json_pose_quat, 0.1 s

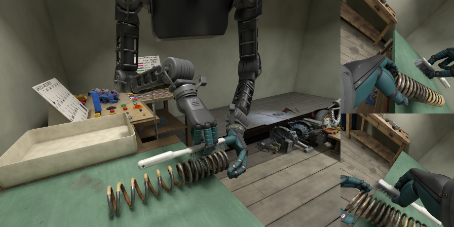R 453 -84 943, 4 1 -100, 97 23 4, 11, tips 16 33 124, 24 59 125, 6 59 124, -10 43 56. L 404 -15 860, 31 -92 -24, -91 -36 21, 84, tips 15 3 125, 21 -96 125, 4 -96 126, -12 -97 122. Base. Camera 810 -206 1182, -93 11 -35, 14 99 -7
{"right": {"position": [0.453, -0.084, 0.943], "rotation": [0.013, 0.619, 0.785, 0.014], "gripper": 0.011, "thumb": [0.016, 0.033, 0.124], "index": [0.024, 0.059, 0.125], "middle": [0.006, 0.059, 0.124], "ring": [-0.010, 0.043, 0.056]}, "left": {"position": [0.404, -0.015, 0.860], "rotation": [0.412, 0.687, -0.387, 0.457], "gripper": 0.084, "thumb": [0.015, 0.003, 0.125], "index": [0.021, -0.096, 0.125], "middle": [0.004, -0.096, 0.126], "ring": [-0.012, -0.097, 0.122]}, "base": [0.000, 0.000, 0.000]}

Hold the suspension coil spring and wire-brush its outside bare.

{"right": {"position": [0.454, -0.084, 0.943], "gripper": 0.000, "thumb": [0.020, 0.059, 0.113], "index": [0.021, 0.046, 0.120], "middle": [0.006, 0.050, 0.120]}, "left": {"position": [0.402, -0.012, 0.859], "rotation": [0.317, 0.619, -0.465, 0.547], "index": [0.021, -0.097, 0.126]}}
